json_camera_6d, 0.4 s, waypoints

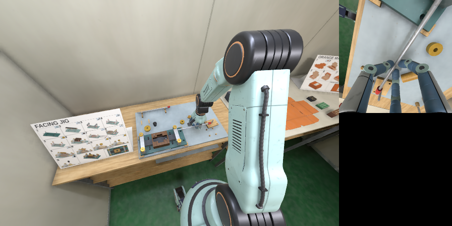R 185 86 784, 2 60 80, -21 -78 59, 12, tips 0 -13 148, 13 7 146, -13 8 146. Base. Camera 734, 0 -61 -79
{"arm": {"position": [0.185, 0.086, 0.784], "rotation": [-0.978, 0.179, -0.106, -0.207, -0.778, 0.594], "gripper": 0.012, "thumb": [0.000, -0.013, 0.148], "index": [0.013, 0.007, 0.146], "middle": [-0.013, 0.008, 0.146]}, "base": [0.000, 0.000, 0.000]}

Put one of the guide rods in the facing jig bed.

{"arm": {"position": [0.142, 0.093, 0.778], "rotation": [-0.977, 0.184, -0.111, -0.213, -0.777, 0.593], "gripper": 0.000, "thumb": [0.000, -0.009, 0.146], "index": [0.013, 0.005, 0.146], "middle": [-0.012, 0.005, 0.146]}, "base": [0.000, 0.000, 0.000]}
